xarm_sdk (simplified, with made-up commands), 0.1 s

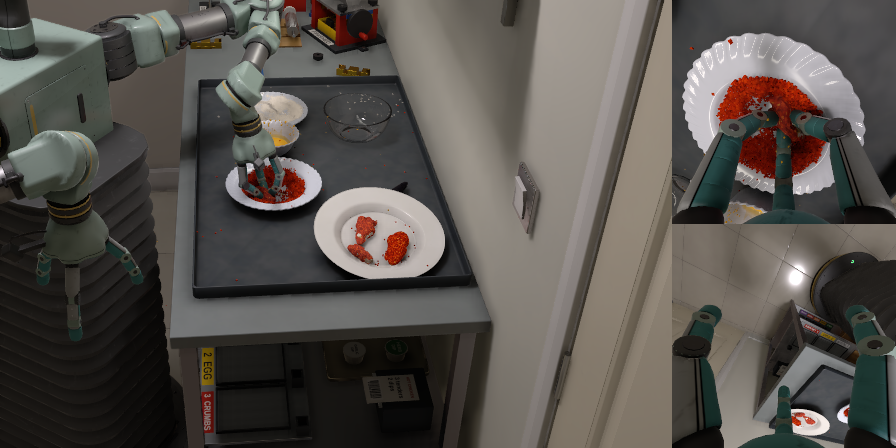R 417 -321 229, 0 0 -100, -50 86 0, 142, tips 0 -82 147, 71 41 147, -71 41 147. L 350 310 30, 20 7 -98, -32 -94 -13, 14, tips 0 16 148, 12 -9 147, -12 -8 147. Base. Camera 1189 -1067 1108, -35 73 -59, 89 46 3
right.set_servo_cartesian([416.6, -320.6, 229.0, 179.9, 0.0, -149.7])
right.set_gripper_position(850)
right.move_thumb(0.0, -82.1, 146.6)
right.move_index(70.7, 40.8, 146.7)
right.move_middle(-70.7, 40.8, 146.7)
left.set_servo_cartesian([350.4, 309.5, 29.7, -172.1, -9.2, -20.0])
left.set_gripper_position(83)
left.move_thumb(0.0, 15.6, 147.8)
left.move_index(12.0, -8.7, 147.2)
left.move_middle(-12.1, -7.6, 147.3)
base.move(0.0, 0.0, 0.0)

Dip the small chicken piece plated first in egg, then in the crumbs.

right.set_servo_cartesian([416.8, -320.6, 228.9, 179.8, 0.0, -149.7])
right.move_thumb(0.0, -82.6, 146.6)
left.set_servo_cartesian([350.6, 309.5, 29.6, -172.1, -9.2, -20.0])
left.set_gripper_position(1)
left.move_thumb(0.0, 9.7, 145.4)
left.move_index(6.3, -3.9, 144.8)
left.move_middle(-6.0, -2.9, 144.8)
base.move(0.0, -0.2, 0.0)
